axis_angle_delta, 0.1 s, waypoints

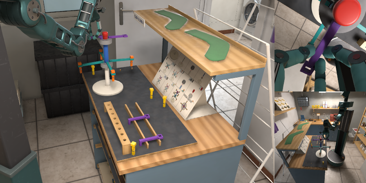R 607 128 337, 5 5 -100, -68 -73 -7, 13, tips 0 -18 153, 11 6 151, -12 7 151. Base. Camera -533 -722 834, 77 39 -51, 46 -89 1

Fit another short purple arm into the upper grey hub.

position: 0.0 0.0 -0.5; rotation: 0.48 0.88 -0.05 0.6; gripper: 0.0; thumb: 0.0 0.8 -0.3; index: -0.2 -0.4 -0.2; middle: 0.1 -0.5 0.0
base: 0.0 0.0 0.0
